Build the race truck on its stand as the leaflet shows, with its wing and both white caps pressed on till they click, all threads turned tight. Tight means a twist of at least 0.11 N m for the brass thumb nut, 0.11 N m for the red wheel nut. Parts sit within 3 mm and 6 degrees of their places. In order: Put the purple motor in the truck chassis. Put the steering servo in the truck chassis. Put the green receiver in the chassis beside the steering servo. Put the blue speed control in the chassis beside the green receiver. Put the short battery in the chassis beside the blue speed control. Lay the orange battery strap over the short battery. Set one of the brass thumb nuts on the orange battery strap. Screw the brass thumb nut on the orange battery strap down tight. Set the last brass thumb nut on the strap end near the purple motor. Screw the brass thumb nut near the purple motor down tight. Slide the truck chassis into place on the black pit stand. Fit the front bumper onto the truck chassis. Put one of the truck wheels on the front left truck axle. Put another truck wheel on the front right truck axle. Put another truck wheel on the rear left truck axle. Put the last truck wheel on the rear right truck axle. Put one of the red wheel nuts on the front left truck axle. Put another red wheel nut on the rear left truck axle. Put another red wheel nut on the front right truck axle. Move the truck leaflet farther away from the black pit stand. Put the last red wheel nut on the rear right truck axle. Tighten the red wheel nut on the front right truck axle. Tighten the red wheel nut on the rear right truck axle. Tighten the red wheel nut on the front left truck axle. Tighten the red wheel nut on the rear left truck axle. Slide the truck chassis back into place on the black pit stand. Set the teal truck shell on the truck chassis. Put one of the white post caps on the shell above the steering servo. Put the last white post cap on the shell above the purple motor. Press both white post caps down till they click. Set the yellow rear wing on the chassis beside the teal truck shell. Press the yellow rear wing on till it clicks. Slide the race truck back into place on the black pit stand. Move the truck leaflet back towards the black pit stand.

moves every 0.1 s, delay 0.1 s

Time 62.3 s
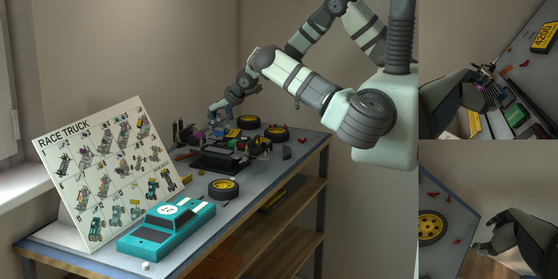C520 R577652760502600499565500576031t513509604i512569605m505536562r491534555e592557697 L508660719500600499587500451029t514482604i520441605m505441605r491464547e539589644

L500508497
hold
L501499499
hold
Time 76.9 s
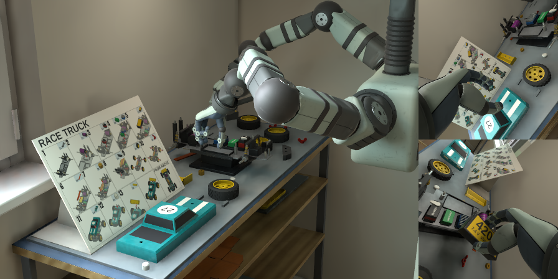C520 R510647727499600499419499442041t512512605i520565605m505565605r492536547e587572719 L500636629500600499577500436041t512487604i520434605m505434605r491467555e534585549

R496502473500480500500
R496504471500480500500
R496507467500481501500
R495513462500482501500
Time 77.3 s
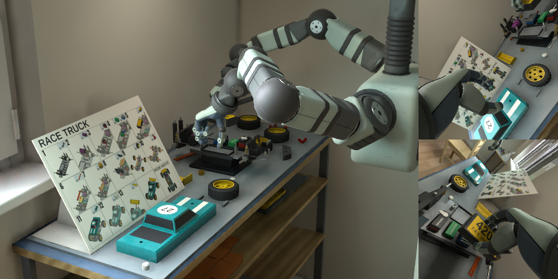C520 R508649715499600499438499421041t512512605i520565605m505565605r492536547e582578718 L500636629500600499577500436041t512487604i520434605m505434605r491467555e534585549

R494518460500485500500i498483496m500484496
R496523471500491500500
R499526485500496501500
R502523496
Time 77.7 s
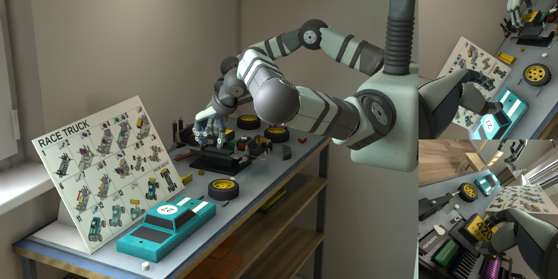C520 R505658702499600499451499413041t512512605i519565605m505565606r492536547e577585714 L500637628500600499577500436041t512487604i520434605m505434605r491467555e534585549

R503517500
R502508501500500500500
hold
hold
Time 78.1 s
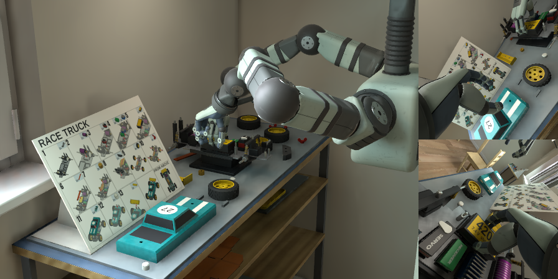C520 R506663703499600499451499413041t512512605i519565605m505565606r492536547e576588714 L500636629500600499577500436041t512487604i520434605m505434605r491467555e534585549

hold
hold
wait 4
R503499500500499502500
R504500500500499503500
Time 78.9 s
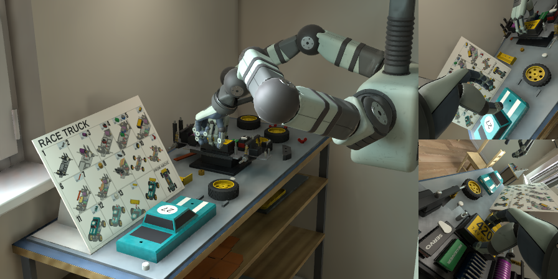C520 R506663703498600499452498413041t512512605i519565605m505565606r492536547e576587714 L500636629500600499577500436041t512487604i520434605m505434605r491467555e534585549

R503504499
R502507499
R502506500
hold
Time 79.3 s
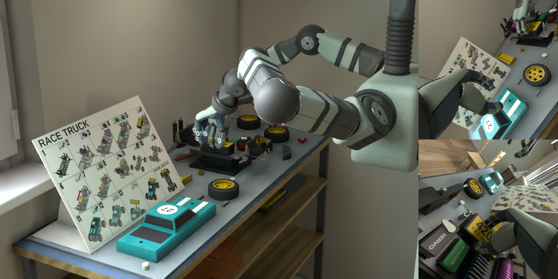C520 R506666702496600499452497412041t512512605i519565605m505565606r492536547e576588713 L500636629500600499577500436041t512487604i520434605m505434605r491467555e534585549

hold
Rt501517497i499491499m500492498
Rt501500500i500499500m500499500
R502500501t500499500i500501500m500501500
hold
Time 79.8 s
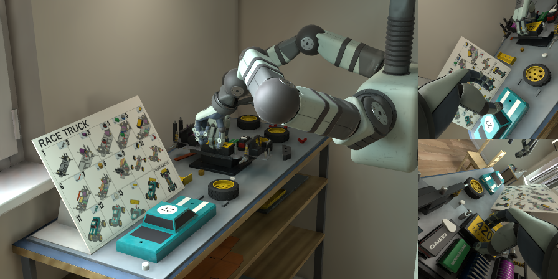C520 R506666702496600499452497412044t512510605i519566606m505566606r492536547e576588713 L500636629500600499577500436041t512487604i520434605m505434605r491467555e534585549

Rt500500499i500501500m500501500
Rt500499500
Rt500495500i500504500m500504500
Rt500496500i500506499m500506499r500499504
Rt500498500i500505500m500504500
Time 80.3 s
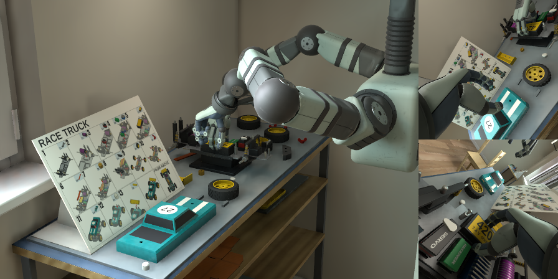C520 R506666703496600499452497412051t512507604i520570606m505570606r492536547e576588713 L500636629500600499577500436041t512487604i520434605m505434605r491467555e534585549

Rt500501500i500501500m500501500r500500505
Ri500498500m500499500r500499505
hold
R502498500t500501500r500499503
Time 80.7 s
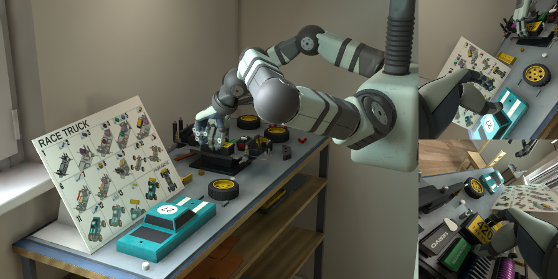C520 R506666703496600499452497412053t512507604i520572605m505572605r492534554e576588713 L500636629500600499577500436041t512487604i520434605m505434605r491467555e534585549

R502495500
R502489501
R502480501
R502474500
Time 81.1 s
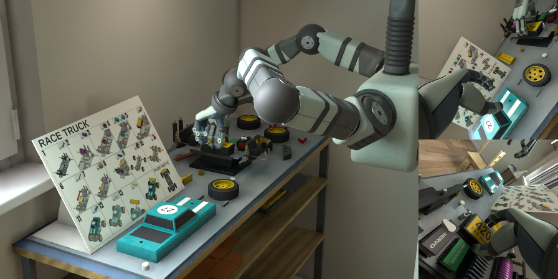C520 R506663703496600499452497412052t512507604i520571605m505572605r492534556e577585713 L500636629500600499577500436041t512487604i520434605m505434605r491467555e534585549

R502473500
R502479500
hold
hold
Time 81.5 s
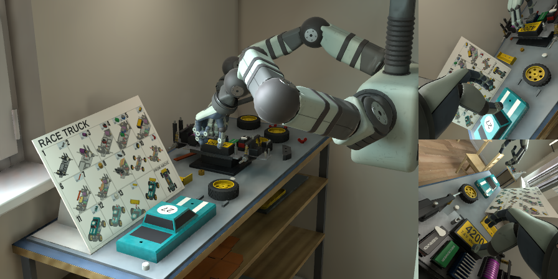C520 R506653703496600499452498412052t512507604i520571605m505572605r492534556e579581713 L500636629500600499577500436041t512487604i520434605m505434605r491467555e534585549

hold
R502499500
Ri500501500m500499500
Rt500496501i499506501m500489497
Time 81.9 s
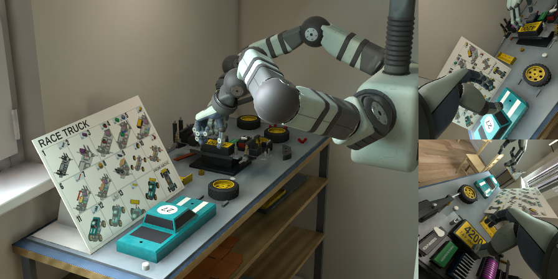C520 R506653703496600499452497412052t512507604i520571605m505572605r492534556e579581713 L500636629500600499577500436041t512487604i520434605m505434605r491467555e534585549

Rt500490501i496512501m499472482
Rt500485499i494515499m500469467
Rt501487498i495511498m501480464
Rt500492498i497505498m501492477
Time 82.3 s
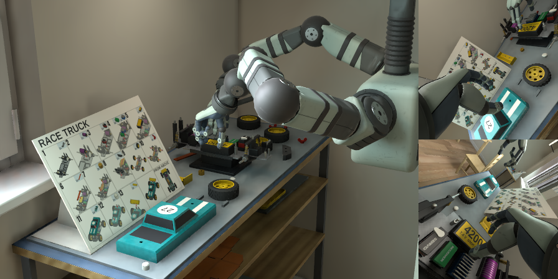C520 R506653703496600499452497412056t512495605i515586605m504540579r492534556e579581713 L500636629500600499577500436041t512487604i520434605m505434605r491467555e534585549

hold
Rm500499496
Rm500500498
R501492502500502500500t500503501i500492502
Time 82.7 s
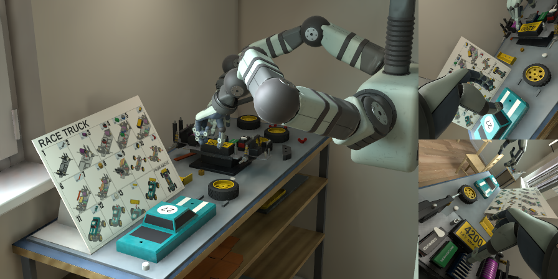C520 R506653703496600499452497412060t513490603i513589604m505536563r492534556e579581713 L500636629500600499577500436041t512487604i520434605m505434605r491467555e534585549

R501480504500505501500t500506501i500488501
R501466507499509501500t500509501i500487501
R501456510499513502500t500511500i500489500
R501455513498516502500t500511500i500490500
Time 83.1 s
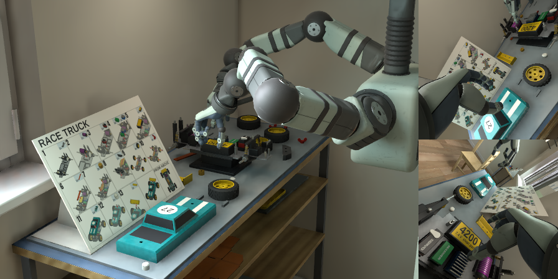C520 R506646704496600499446497416048t513496605i513577605m505536562r492534556e581576713 L500637629500600499577500436041t512487604i520434605m505434605r491467555e534585549

R500464514498517502500t500511500i500489500
R499476515498518502500t500511500i500490500
R499487515499519502500t500511500i500495500
R499494515498519502500t500501500i500499500
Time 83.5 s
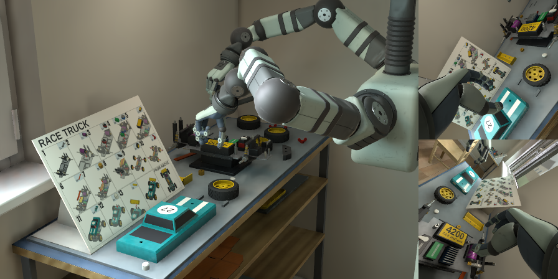C520 R505631711492600498425493434026t513511605i513563605m505536562r492534556e589565711 L500636629500600499577500436041t512487604i520434605m505434605r491467555e534585549

R500498514498518502500t500505499i500491498m500500499r500500499
R500499514498519503500t500499500i499498500m500501500r499500500
R500500514499519503500t500503500m500500501r500500501
R500500513499519502500t500506500i500496500m500500501r501500500
